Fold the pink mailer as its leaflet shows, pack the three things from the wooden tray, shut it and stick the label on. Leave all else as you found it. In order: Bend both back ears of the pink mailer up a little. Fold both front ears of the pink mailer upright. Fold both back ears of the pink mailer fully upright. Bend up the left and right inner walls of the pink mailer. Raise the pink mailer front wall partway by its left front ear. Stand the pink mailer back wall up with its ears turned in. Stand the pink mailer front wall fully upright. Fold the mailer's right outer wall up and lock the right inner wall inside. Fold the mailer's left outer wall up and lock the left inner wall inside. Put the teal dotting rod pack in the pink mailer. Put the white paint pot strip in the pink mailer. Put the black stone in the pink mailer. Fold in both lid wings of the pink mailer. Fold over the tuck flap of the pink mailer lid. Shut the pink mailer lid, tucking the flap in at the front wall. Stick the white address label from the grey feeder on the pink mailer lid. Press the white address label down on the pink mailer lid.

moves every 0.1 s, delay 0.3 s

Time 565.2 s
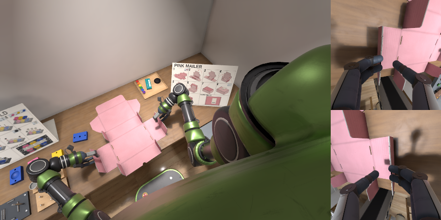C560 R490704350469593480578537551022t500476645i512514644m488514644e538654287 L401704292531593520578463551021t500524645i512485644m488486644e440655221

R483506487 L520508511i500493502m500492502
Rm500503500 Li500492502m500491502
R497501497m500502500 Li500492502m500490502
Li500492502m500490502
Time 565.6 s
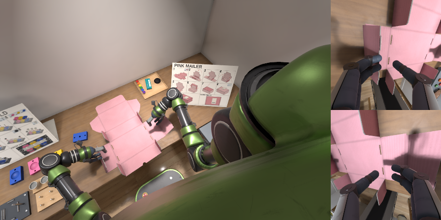C560 R481705344469593480578537551028t500476645i512521647m488520647e538655282 L411705298531593520578463551024t500524645i512482645m488483646e443655219

Li500492502m500490502
Li500492502m500490502
Li500492502m500490502
Li500492502m500489502
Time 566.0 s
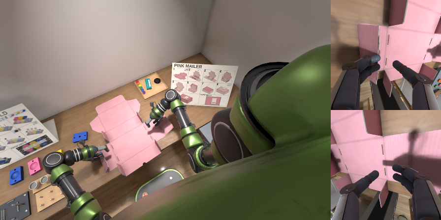C560 R479706343469593480577537551030t500476645i512523646m488523647e537655281 L412705299531593521577463551027t500524645i512480646m488480646e443655218

R510498506 Li500491502
R526497517 Lm500489502
R540497526 Li500491502m500489502
R547498530 Li500491502m500488502
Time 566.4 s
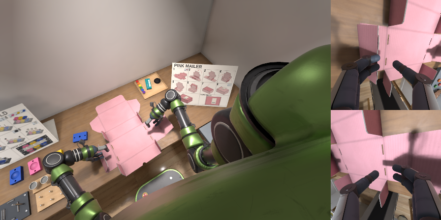C560 R479706343469593480577538551030t500476645i512523646m488523647e537655281 L412705299531593521577462551028t500524645i512479646m488479646e443655218

R545505529 Li500490502
R539514525
R527517517
R512514507 Lm500488502
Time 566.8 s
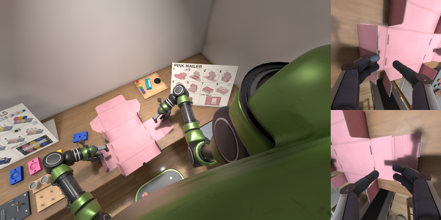C560 R492705351468593480577538551030t500476645i512523646m488523647e538654286 L412705299531593521577462551028t500524645i512478646m488478646e443655218

R500507500
R495504496 Li500490503m500488503
R494501495
R494499495
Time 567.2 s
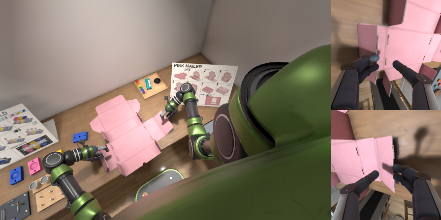C560 R500711357468592479577538551030t500476645i512523646m488523647e538653292 L412705298531593521577462551029t500524645i512477646m488478646e443655218

R494495495 Li500494501
R493492495 Li500497500m500495501
R492490494 Li500499500m500498500
R491490493 Li500500499m500499500
